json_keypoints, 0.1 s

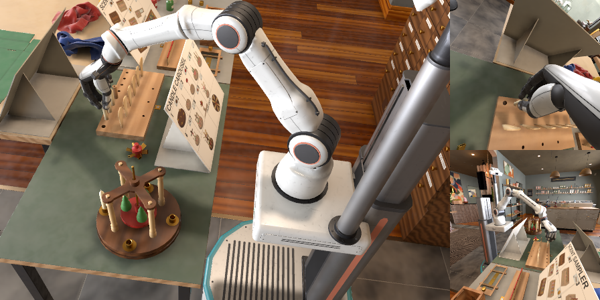R 739 -250 97, -16 6 -99, 91 -37 -17, 1, tips 23 57 176, 32 80 175, 6 79 173, -14 57 94, -30 56 85. Base. Camera 286 770 1059, 1 -68 -74, -99 -10 9
{"arm": {"points": [758.3, -256.9, 215.7, 729.9, -246.3, 99.1, 749.0, -254.1, 95.6], "thumb": [22.6, 57.1, 176.1], "index": [31.7, 80.0, 175.4], "middle": [5.7, 78.8, 172.8], "ring": [-14.1, 57.1, 93.7], "little": [-30.4, 55.7, 84.8]}, "base": [0.0, 0.0, 0.000]}

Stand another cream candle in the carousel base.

{"arm": {"points": [757.5, -256.7, 232.6, 729.5, -246.4, 115.9, 747.8, -253.8, 112.6], "thumb": [21.6, 65.8, 172.9], "index": [31.1, 75.8, 174.0], "middle": [6.0, 74.1, 170.5], "ring": [-14.2, 57.1, 93.8], "little": [-29.9, 55.6, 84.1]}, "base": [0.2, 0.0, 0.000]}
